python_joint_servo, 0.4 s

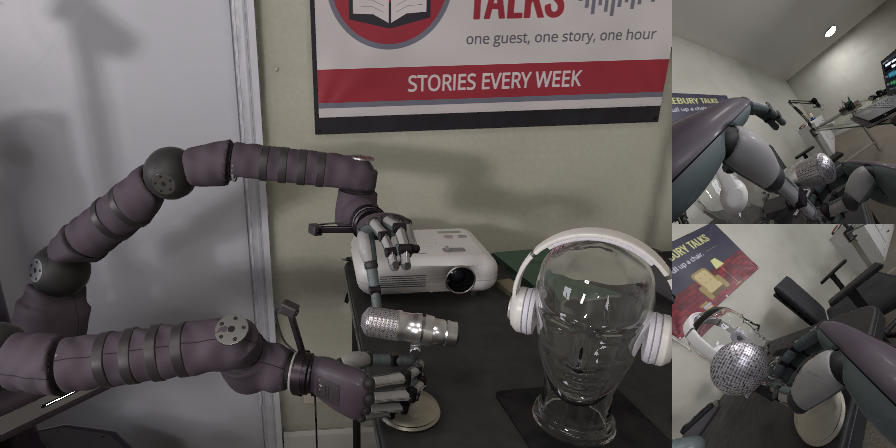R joints -24 97 83 20 20 -19 -34, 811 399 795, 41 91 -9, 91 -41 0, 4, tips 15 32 139, 21 50 141, 5 51 140, -12 50 136, -27 48 121. L joints 8 40 -45 53 104 77 -94, 756 408 906, 63 -50 -60, -52 31 -80, 114, tips 15 24 137, 24 -109 141, 7 -110 141, -9 -32 70, -22 -32 62. Torso joints 238. Camera 1160 -157 1237, -63 71 -32, 75 66 -2
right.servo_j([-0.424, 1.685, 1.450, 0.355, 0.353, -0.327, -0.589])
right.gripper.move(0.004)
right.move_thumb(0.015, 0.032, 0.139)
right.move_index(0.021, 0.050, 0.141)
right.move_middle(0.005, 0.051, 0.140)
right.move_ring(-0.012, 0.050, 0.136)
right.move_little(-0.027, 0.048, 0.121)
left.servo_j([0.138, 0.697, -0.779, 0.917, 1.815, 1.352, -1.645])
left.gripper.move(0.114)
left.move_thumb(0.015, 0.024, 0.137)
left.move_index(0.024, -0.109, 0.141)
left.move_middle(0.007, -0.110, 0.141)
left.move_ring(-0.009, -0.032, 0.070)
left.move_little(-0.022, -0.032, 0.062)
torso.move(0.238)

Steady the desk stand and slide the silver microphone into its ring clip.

right.servo_j([-0.423, 1.684, 1.451, 0.356, 0.354, -0.328, -0.589])
right.gripper.move(0.000)
right.move_thumb(0.017, 0.053, 0.132)
right.move_index(0.019, 0.038, 0.135)
right.move_middle(0.005, 0.044, 0.136)
right.move_ring(-0.012, 0.048, 0.135)
left.servo_j([-0.073, 0.617, -0.918, 1.013, 1.619, 1.087, -1.346])
left.move_thumb(0.015, 0.025, 0.138)
